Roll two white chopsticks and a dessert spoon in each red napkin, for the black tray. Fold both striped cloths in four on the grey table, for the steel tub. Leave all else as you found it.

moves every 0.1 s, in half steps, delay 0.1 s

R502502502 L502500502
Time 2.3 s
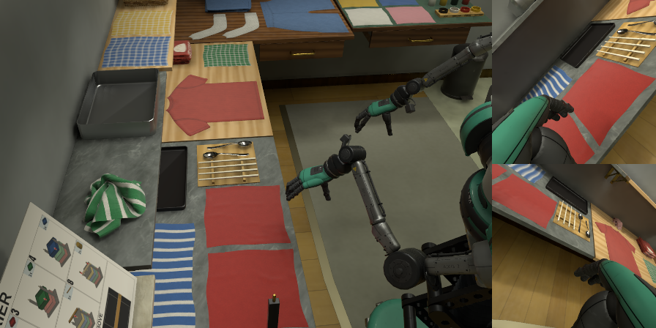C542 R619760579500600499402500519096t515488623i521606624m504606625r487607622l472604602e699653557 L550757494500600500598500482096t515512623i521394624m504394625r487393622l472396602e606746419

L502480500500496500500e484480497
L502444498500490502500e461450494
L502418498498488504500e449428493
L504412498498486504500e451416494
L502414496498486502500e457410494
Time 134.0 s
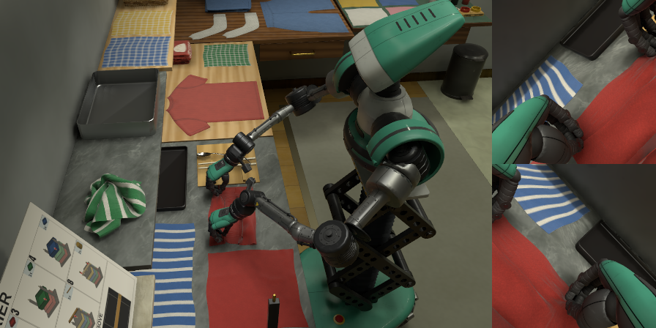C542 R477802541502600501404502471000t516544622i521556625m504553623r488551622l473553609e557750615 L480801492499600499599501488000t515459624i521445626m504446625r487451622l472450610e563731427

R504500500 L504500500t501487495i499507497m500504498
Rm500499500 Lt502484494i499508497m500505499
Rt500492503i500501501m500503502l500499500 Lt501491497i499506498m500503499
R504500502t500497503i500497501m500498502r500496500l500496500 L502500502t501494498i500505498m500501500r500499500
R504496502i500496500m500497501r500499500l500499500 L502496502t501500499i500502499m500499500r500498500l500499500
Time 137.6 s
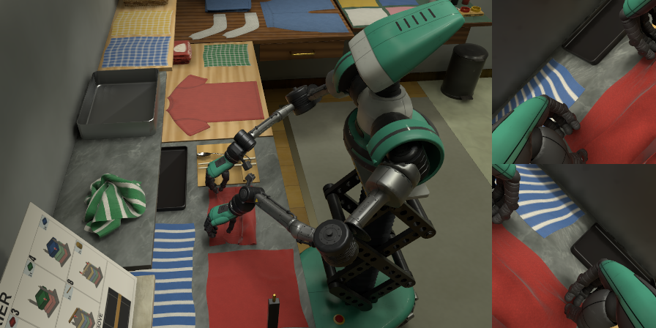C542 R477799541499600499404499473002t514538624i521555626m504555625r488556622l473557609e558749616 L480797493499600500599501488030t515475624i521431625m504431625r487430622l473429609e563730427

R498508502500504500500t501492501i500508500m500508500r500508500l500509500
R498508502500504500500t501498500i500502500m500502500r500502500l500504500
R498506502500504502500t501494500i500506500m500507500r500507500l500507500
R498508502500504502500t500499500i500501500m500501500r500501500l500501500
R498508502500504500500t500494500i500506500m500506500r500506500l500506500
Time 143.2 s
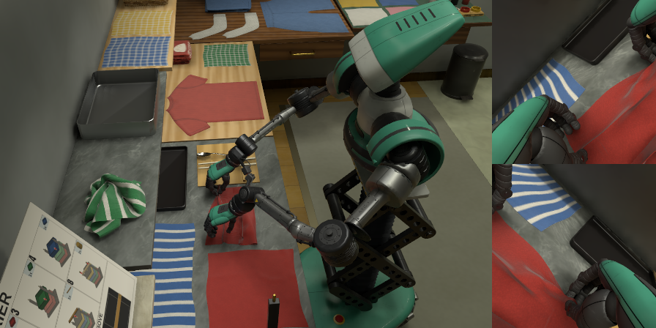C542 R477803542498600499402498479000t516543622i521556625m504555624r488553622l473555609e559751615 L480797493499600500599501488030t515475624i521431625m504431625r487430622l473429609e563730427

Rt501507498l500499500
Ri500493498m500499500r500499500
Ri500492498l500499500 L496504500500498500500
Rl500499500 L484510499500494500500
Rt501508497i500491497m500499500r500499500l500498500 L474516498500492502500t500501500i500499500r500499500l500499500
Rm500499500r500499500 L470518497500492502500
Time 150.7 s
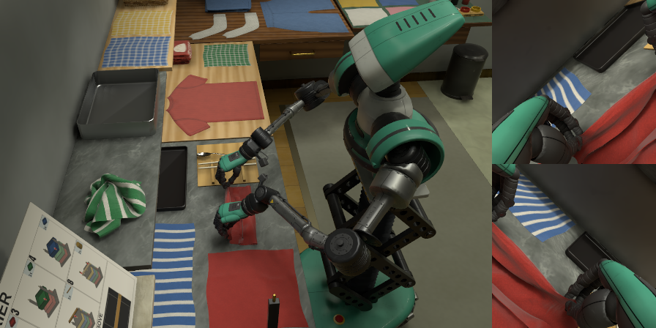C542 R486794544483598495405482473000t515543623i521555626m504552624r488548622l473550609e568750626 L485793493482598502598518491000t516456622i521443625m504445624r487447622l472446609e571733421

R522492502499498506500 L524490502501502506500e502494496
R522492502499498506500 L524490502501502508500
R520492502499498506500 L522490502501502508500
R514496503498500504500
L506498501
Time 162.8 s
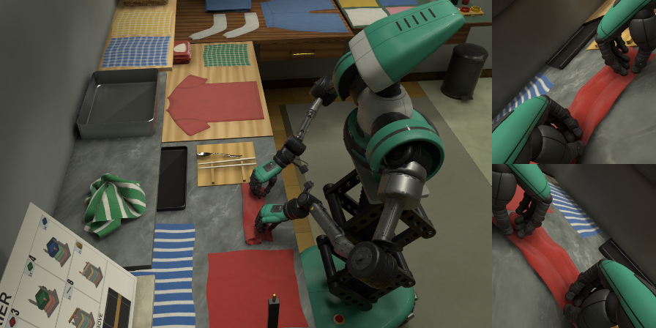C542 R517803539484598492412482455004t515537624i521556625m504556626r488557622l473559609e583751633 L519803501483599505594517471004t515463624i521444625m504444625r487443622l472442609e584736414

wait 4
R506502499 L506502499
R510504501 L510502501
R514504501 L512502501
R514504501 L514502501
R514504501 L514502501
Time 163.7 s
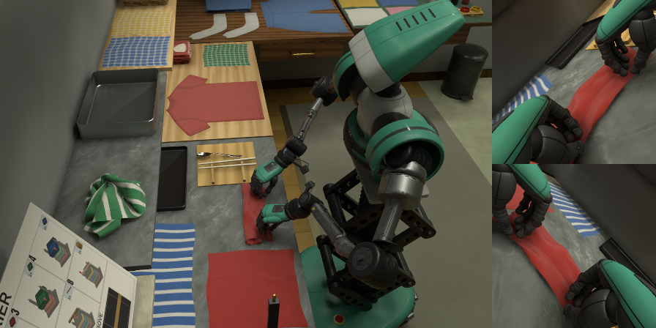C542 R518804539484598492412482455004t515537624i521556625m504556626r488557622l473559609e584751634 L520803501484599505594517471004t515463624i521444625m504444625r487443622l472442609e585736414

R514504503 L514504501
R514504503 L514504501
R514504501 L514504501
R514504501 L514504501
R514504503 L514504501
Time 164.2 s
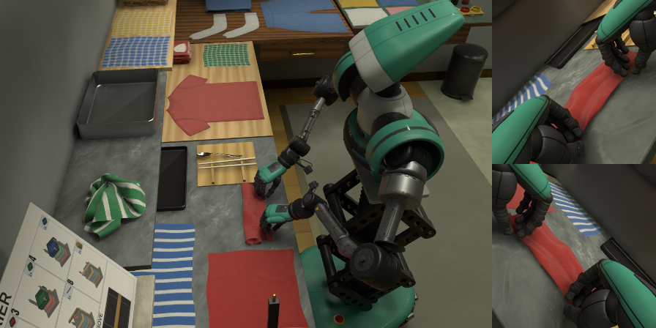C542 R521804540484598492412482455003t515538624i521556625m504556626r488557622l473559609e586751635 L523803501483599505594517471004t515463624i521444625m504444625r487443622l472442609e586737414

R514504503t499499501 L514502503
R514506501 L514502503
R512506501 L512504501
Rt500496502
R506504501t501494502 L504502502
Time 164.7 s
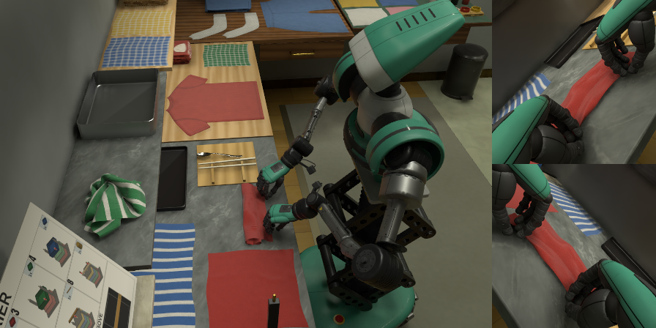C542 R524804540484598492412482455000t514541623i521556625m504556626r488557622l473559609e587750635 L526804501483599505594517471004t515463624i521444625m504444625r487443622l472442609e587737414

Rt501493502
Rt501492502
R502500500t501490502i500501500m500502500r500501500l500501500 L502496498t500501500i500499500m500498500r500499500l501498500
R502490498t501490502 L501486494
R500482496t501489501i500503500m500503500r500502500l500502500 L501478490t500503500i500497500m500497500r500497500l500497500
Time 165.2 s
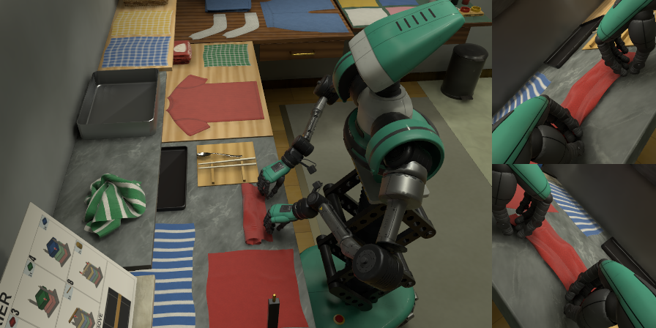C542 R524804540484598492412483455005t515536625i521556625m504557625r488557622l473560609e587750635 L526803501484599505594517471005t515463624i521443625m504443625r487443622l472441609e588737413

R497478494t500498500r500502500 L501476490i500498500
R499476494t500501499i500503500m500502500r500503500l499502500 L501476490t500503500i500497500m500498500r500497500l500498500
R499476494t499503499 L499474490
R493482489502504496500t500499499i500504500m500504500r500504500l500504500 L494474482t501504500i500496500m500496500r500496500l500496500
R480492478501510492500 L487476467498504496500
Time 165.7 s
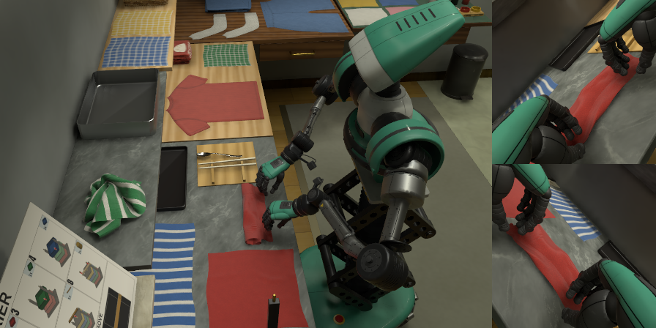C542 R523797538485599493412483456013t515532625i521561625m504561625r488561622l472563609e584751634 L525795498483599505594517471013t515467624i521439625m504440625r487439622l473437609e589732410

R471498470503516490500t500496500i500505500m500505500r500504500l500505500 L480476456497506492500t500505500i500495500m500495500r500495500l500495500
R469500467503518488500t500497500i500504500r500504500l500504500 L475476450497506492500
R469500467503516488500t500496500i500505500m500504500r500505500l500505500 L475476450497506492500t500504500i500495500m500496500r500496500l500496500
R469498469505516488500t500496500i500504500m500504500r500504500l500504500 L478476452497508492500t500504500i500496500m500496500r500496500l500496500
R471498469505518489500t500496500i500504500m500504500r500504500l500504500 L478474452497508494500t500505500i500496500m500495500r500496500l500495500
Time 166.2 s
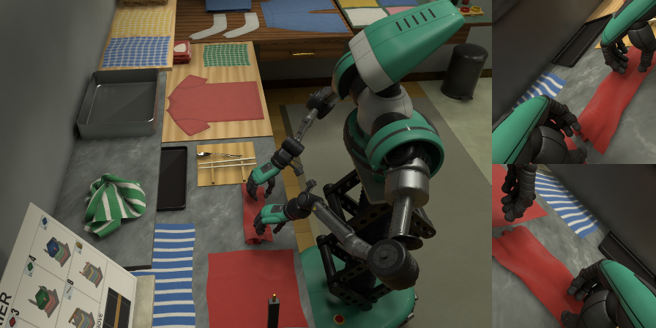C542 R514797530496600497405495469026t515527624i521568625m504567625r488568622l473570609e575759619 L518788485491600503593510465025t515473624i521433625m504433625r487432622l472431609e593721404

R471500467503518490500t500495500i500504500m500505500r500504500l500504500 L478476452497506494500t500505500i500496500m500496500r500496500l500495500
R471500467503516488500i500504500r500504500l500504500 L478476452497506492500t500504500i500496500m500496500r500496500l500496500
R469498469503516488500t500495500i500505500m500505500r500505500l500505500 L476476452497506492500t500504500i500495500m500496500r500496500l500496500
R469498469503518490500t500496500 L476476452497506492500t500504500m500496500r500496500l500496500
R469500469503518490500t500494500i500505500m500505500r500505500l500505500e456494432 L478476452497506492500t500505500i500495500m500495500r500495500l500495500
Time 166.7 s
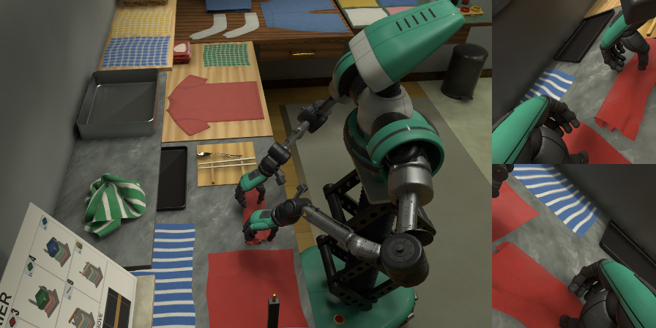C542 R507796522506600500402506483037t515521624i521573625m504573626r487574622l473576609e568763605 L512781473496600501592504460037t515479624i521427625m504427625r487427622l472425609e596714402

R478500474503514492500t500496500 L485480463499504494500i500497500
R491500487502506496500 L494490482500502498500
hold
hold
hold
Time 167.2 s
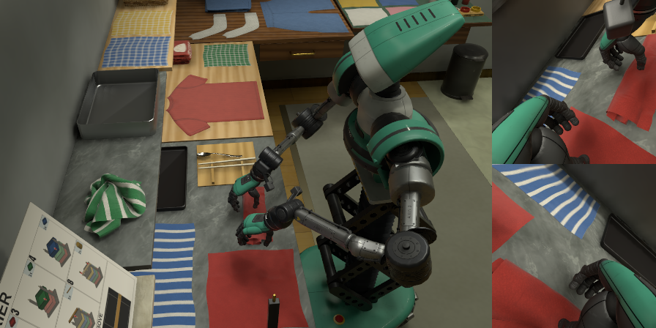C542 R503796518511599501401511491045t515517624i521577625m504577626r487578622l473580609e563762596 L509778467500600500591500458045t515483624i521423625m504423625r487423622l472420609e598711401

hold
hold
R502506500
R504510502
R504512502
R504514502
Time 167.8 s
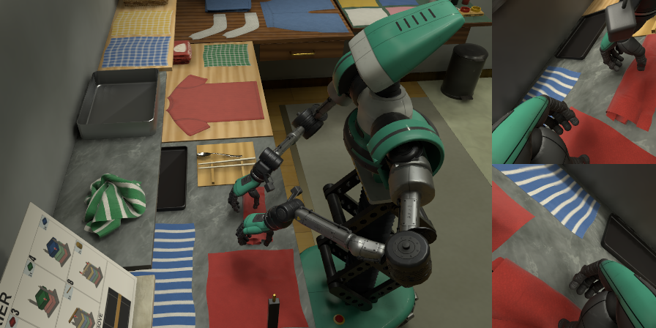C542 R503797518511599501401511491045t515517624i521577625m504577626r487578622l473580609e563762596 L509778467500600500591500458045t515483624i521423625m504423625r487423622l472420609e598711401

R504514500
R504514500
R502512500
R502512500
R504510502
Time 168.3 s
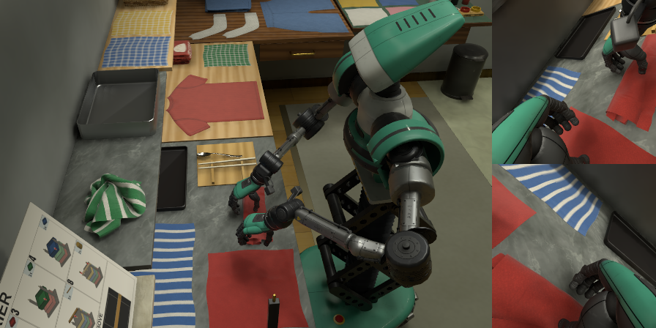C542 R503801517511599501401511491045t515517624i521577625m504577626r487578622l473580609e564763596 L509778467500600500591500458045t515483624i521423625m504423625r487423622l472420609e597711401

R504508502
R502506500
R502506500
R502506500
R502506502
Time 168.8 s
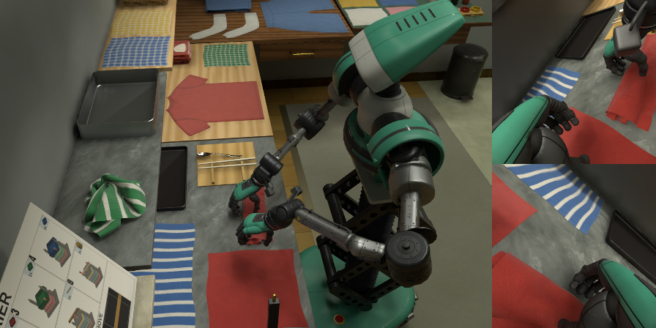C542 R503802517511599501401511491045t515517624i521577625m504577626r487578622l473580609e565763596 L509778467500600500591500458045t515483624i521423625m504423625r487423622l472420609e597711401

R502506502
R502506502
hold
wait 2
Rt500503500i500499500m500499500r500496500l500496500
R502502500t501507499i500497500m500498499r500494500l500494500
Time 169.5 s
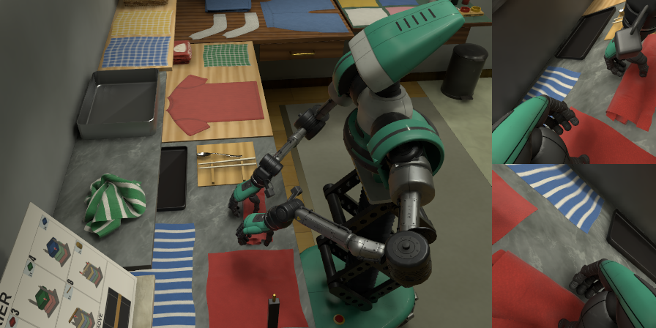C542 R503803518511599501401511491045t515517624i521577625m504577626r487578622l473580609e565763596 L509778467500600500591500458045t515483624i521423625m504423625r487423622l472420609e597711401

Rt500503500i500496500m500496500r500497500l500497500
Rt500504500i500498500m500498500r500496500l500496500
Rt500499500i500499500r500501500l500501500
Rt500503500i500498500m500499500r500497500l500497500
Rt500507499i500495500m500498500r500496500l500496500
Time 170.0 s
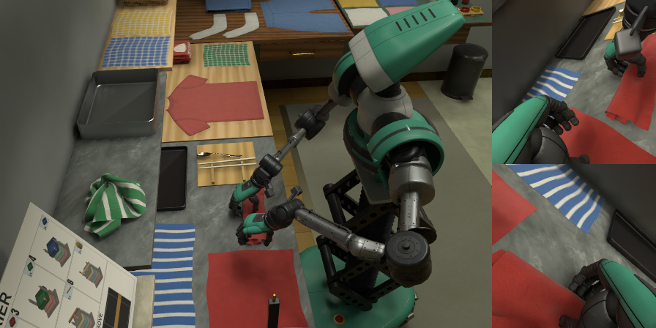C542 R503803517511599501401511491038t515521624i521574625m504574625r487573622l473575609e565763596 L509778467500600500591500458045t515483624i521423625m504423625r487423622l472420609e597711401

Rt500499500i499500500m500499500r500498500l500498500
Rt500504499i500497499m500498499r500497500l500497500
Rt500497501i500501500m500498500r500502500l499502500
Rm500499500r500499500l499499500
Rt500502500i500499500m500499500r500498500l500498500
Rt500501500i500499500m500499500r500499500l500499500
Rt500504499r500497500l500497500
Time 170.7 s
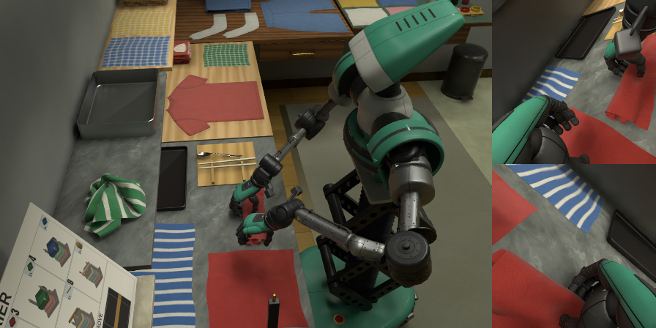C542 R503803517511599501401511491033t515523625i521571625m504571625r488569622l472571609e565763596 L509778467500600500591500458045t515483624i521423625m504423625r487423622l472420609e597711401

Rt500508499i500497500m500498500
Rt500502500m500496500r500499500l500499500
R502502502t500502500i500499500m500499500r500499500l500498500
Rt501507498i500496499m500497499r500498500l500497500
Rt501514497i500493499m500497499r500497500
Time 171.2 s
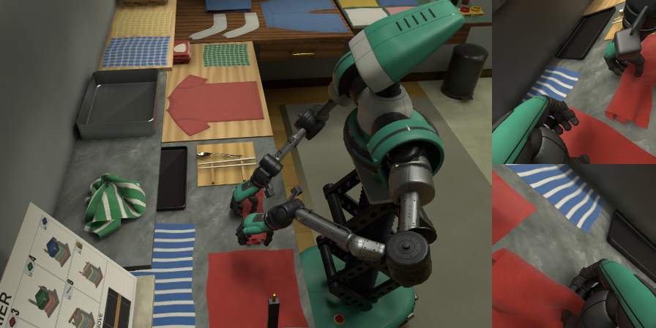C542 R503803517511599501401511491025t515528624i521568625m504568625r488566622l472568609e565763596 L509778467500600500591500458045t515483624i521423625m504423625r487423622l472420609e597711401

Rt501512497i500494499
Rt500509498i500495499m500497500r500498500l500498500
R504502500500500502500m500497500r500497500l500497500
Rt500504499i500496500m500497500
R504502500500500504500t500505499m500497500r500497500l500498500
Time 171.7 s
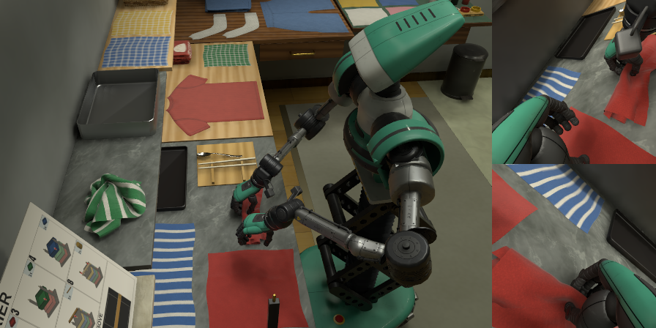C542 R503803517510599501401510491008t516540621i521562624m504564624r488562622l472564609e565764596 L509778467500600500591500458045t515483624i521423625m504423625r487423622l472420609e597711401

Rt501506498i500496499m500497499l500498500
R502502502500500504500t501507498i500495498m500496499r500497500l500498500
R502502502l500498500
R504502502500500504500
Rr500498499
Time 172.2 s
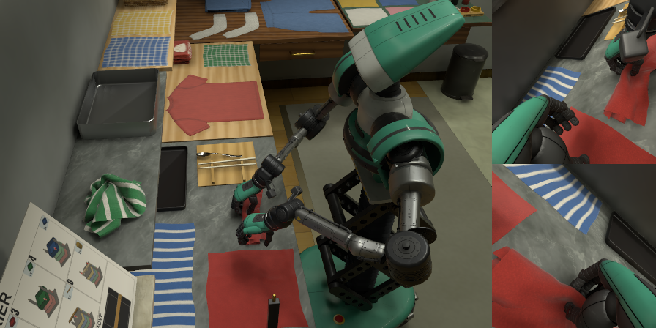C542 R503803517507600501401508491006t516540622i521561624m504562624r487560622l472561609e566764596 L509778467500600500591500458045t515483624i521423625m504423625r487423622l472420609e597711401

R504504502500500502500
R502504500498500502500i499495499
hold
hold
Rt501508497m501497499r500498500l500499500
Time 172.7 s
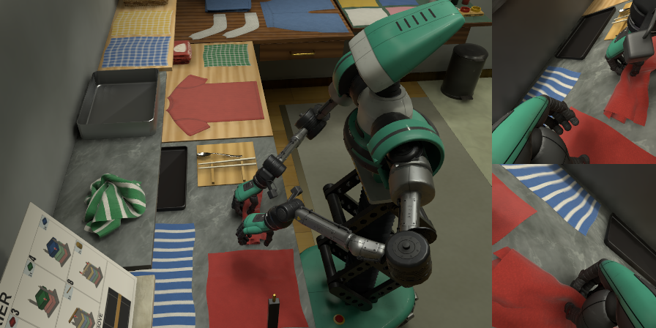C542 R503803517505600500401505491006t516540622i521561625m504562624r487560622l473561609e566764597 L509778467500600500591500458045t515483624i521423625m504423625r487423622l472420609e597711401

Ri500494498
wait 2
R502498502
R502494502
R502492502
R502492500
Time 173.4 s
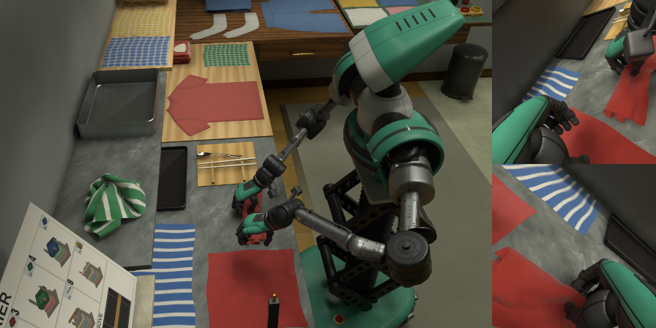C542 R503803518506600500401506491006t516540622i521561625m505561624r487559622l473560609e566764597 L509778467500600500591500458045t515483624i521423625m504423625r487423622l472420609e597711401

R502492500t501507498
R502490500m500498500
R502488500
R502486500r500499500l500499500
R502484500t501505498i500495499m500498499r500498500
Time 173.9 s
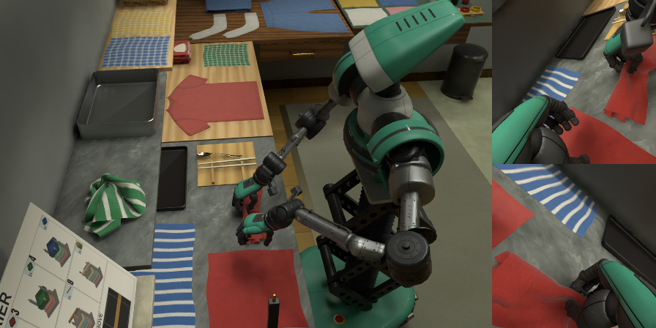C542 R503800517505600500401505491001t516543621i521559624m505559624r487558622l473560609e566764597 L509778467500600500591500458045t515483624i521423625m504423625r487423622l472420609e597711401

R502482500
R502482502
R502482502t500506498l500499500
hold
Rm500498500
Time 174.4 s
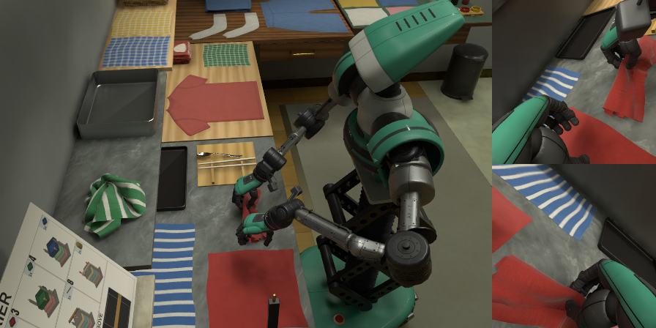C542 R503795518506600500401506491000t516543621i521558624m505559624r487556622l473559609e565763597 L509778467500600500591500458045t515483624i521423625m504423625r487423622l472420609e597711401

R504500500
hold
Rt501507498i500494498m500497499r500499500l500499500
hold
hold
Ri499494498
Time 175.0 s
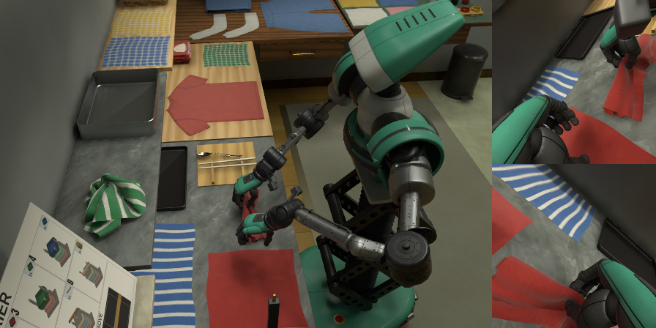C542 R503795517505600500401505491000t516543622i521558625m505558624r487556622l473557609e564763596 L509778467500600500591500458045t515483624i521423625m504423625r487423622l472420609e597711401

R502496502r500499499
R502488502496500500500
R502480502494500501500
R502480502494500501500i500493498
R502480502492500499500
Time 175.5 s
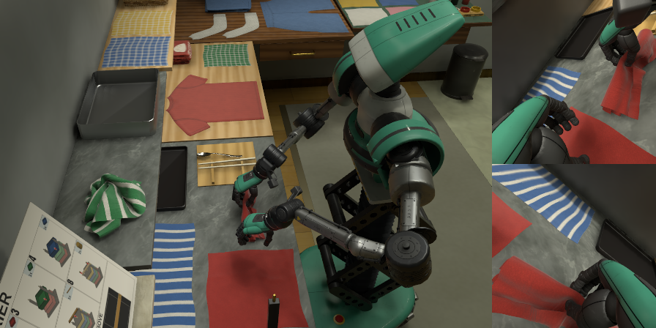C542 R503792518505600498401505491000t516544622i521559625m505558624r487555621l473557609e564763597 L509778467500600500591500458045t515483624i521423625m504423625r487423622l472420609e597711401

R502480502492502499500
R502480502494502501500t500508497m500497499l500499500e488492501
R502480502494500501500
R502484502494500501500
R502492500r500499500
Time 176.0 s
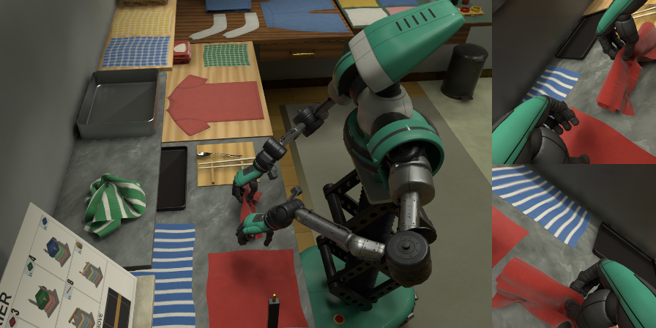C542 R503787518506599492401505491000t516543622i521559625m504558624r487555621l473556609e564762599 L509778467500600500591500458045t515483624i521423625m504423625r487423622l472420609e597711401

hold
hold
Rm500497499
hold
hold
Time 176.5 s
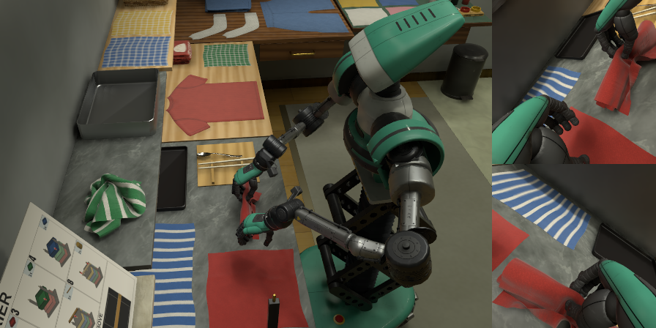C542 R503786518506599490400505491000t516543622i521559625m504558624r487554621l473556609e564762599 L509778467500600500591500458045t515483624i521423625m504423625r487423622l472420609e597711401

hold
hold
hold
R491486509496500504500
R479472516493500509500
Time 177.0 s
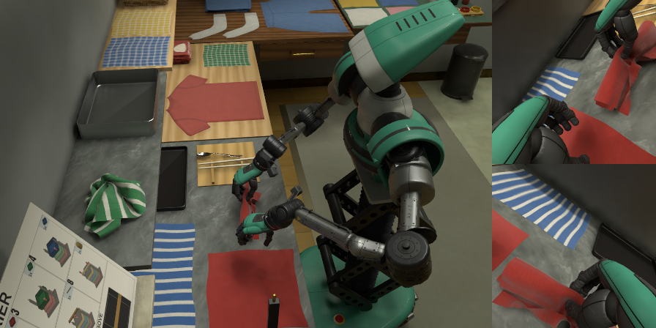C542 R503786518505599490400505491000t516543622i521559625m504558625r487554621l473556609e564762600 L509778467500600500591500458045t515483624i521423625m504423625r487423622l472420609e597711401

R476466518493500511500
R474468520493500511500
R470478527495500511500
R467490535497500508500
R465496539497500508500
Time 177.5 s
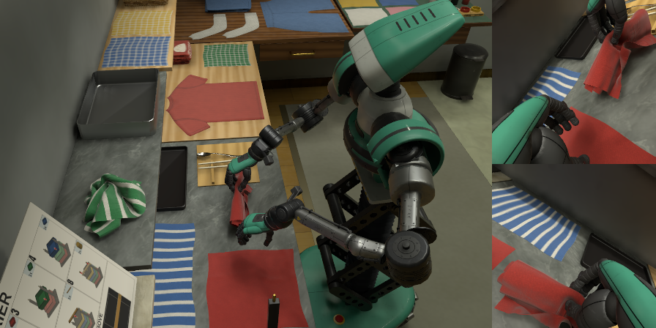C542 R495778522497599484400496491000t516543622i521559625m504558625r487554621l473556609e564760604 L509778467500600500591500458045t515483624i521423625m504423625r487423622l472420609e597711401

R465496539497500508500
R465496539499500508500
R465496539499500506500
R465496539499500506500
R469496535499500508500
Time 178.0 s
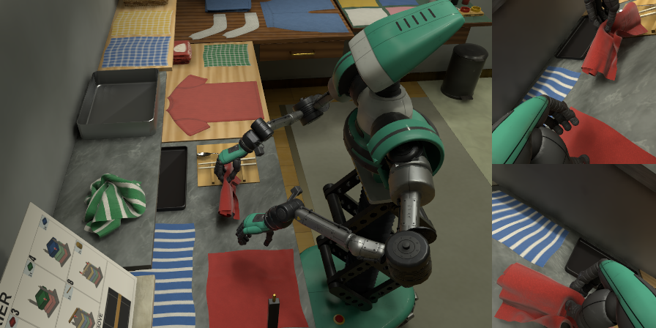C542 R485777532491598482401489491000t516543622i521559625m504558625r487554621l473556609e565758611 L509778467500600500591500458045t515483624i521423625m504423625r487423622l472420609e597711401

R482496522
R495498509
R502500502
L502502500
hold
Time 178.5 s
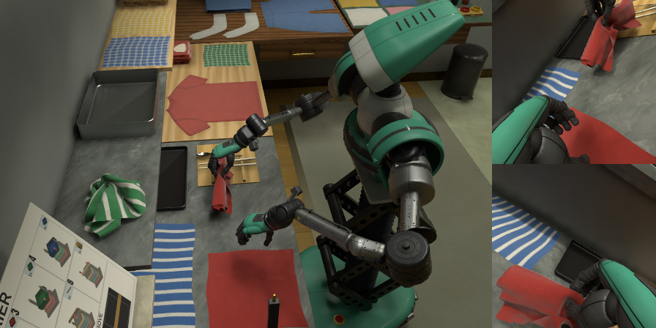C542 R480777537488598482401486491000t516544622i521559625m504558625r487554621l473556609e565756614 L509778467500600500591500458045t515483624i521423625m504423625r487423622l472420609e597711401

hold
hold
hold
B502500500
B508500500
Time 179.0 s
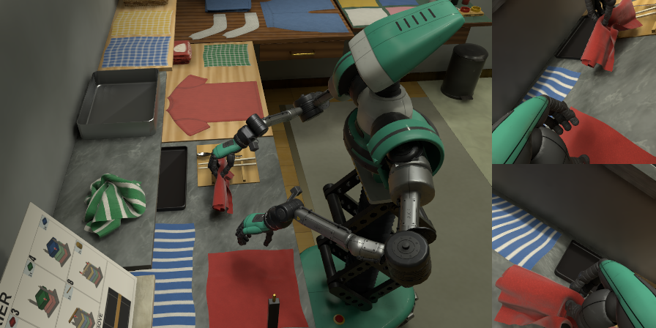C542 R480777537488598482401486491000t516543622i521559625m504558625r487554621l473556609e565756614 L509778467500600500591500458045t515483624i521423625m504423625r487423622l472420609e597712401

B516500500
B524500500
B530500499
B534500499
B534500499
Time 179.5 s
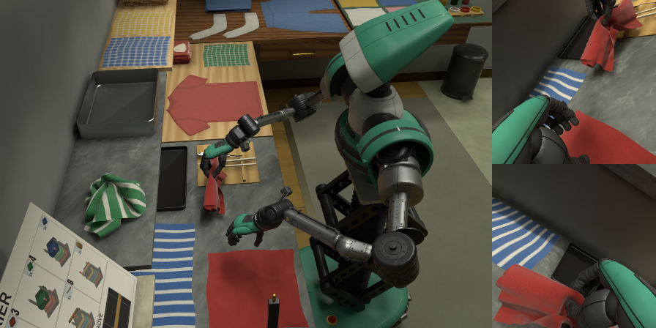C542 R469777536488598482401486491000t516543622i521559625m504558625r487554621l473556609e552757613 L498778466500600500591500458045t515483624i521423625m504423625r487423622l472420609e584712400

B531500500
B525500500
B517500500
B509500499
hold
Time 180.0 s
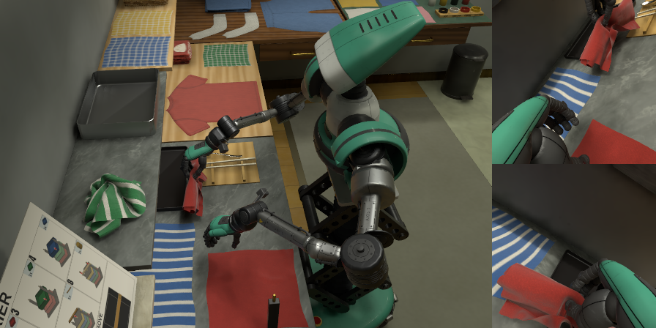C542 R455777535488598482401486492000t516543622i521559625m504558625r487554621l473556609e540756612 L484778465500600500591500458045t515483624i521423625m504423625r487423622l472420609e572712399

L508498501
hold
hold
hold
hold
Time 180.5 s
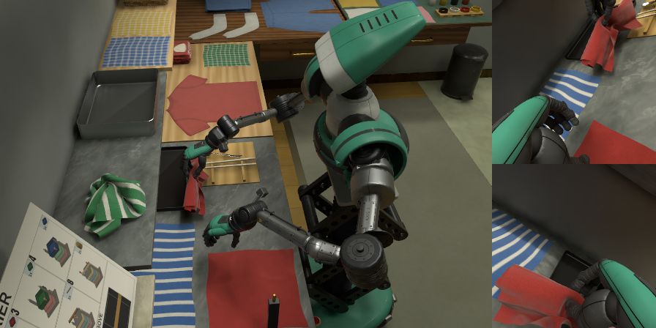C542 R456776535487598482401486492000t516543622i521559625m504558625r487554621l473556609e541756612 L484778465500600500591500458045t515483624i521423625m504423625r487423622l472420609e572711399

L504500502
hold
hold
hold
hold
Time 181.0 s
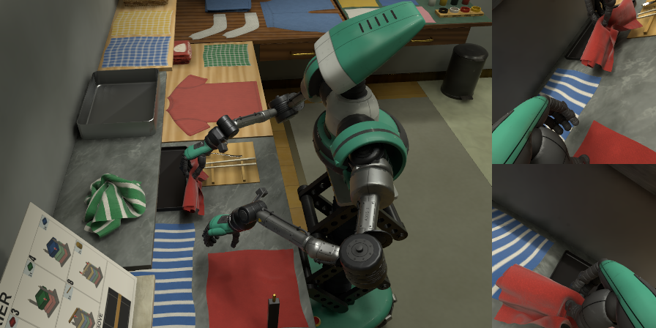C542 R456777535488598482401486492000t516544622i521559625m504558625r487554621l473556609e541756612 L484778465500600500591500458045t515483624i521423625m504423625r487423622l472420609e572711399

hold
R490500519500500504500
R475500538499500506500
R468500549499500508500
R468502549499500508500
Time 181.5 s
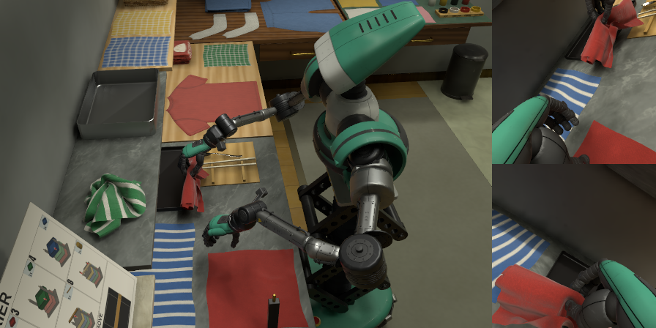C542 R452777540485597481402483492000t516544622i521559625m504558625r487554621l473556609e542755615 L484778465500600500591500458045t515483624i521423625m504423625r487423622l472420609e572711399

R468502547499500508500
R468502547499500508500
R466500549499500508500
R468500547499500508500
R468500547499500510500
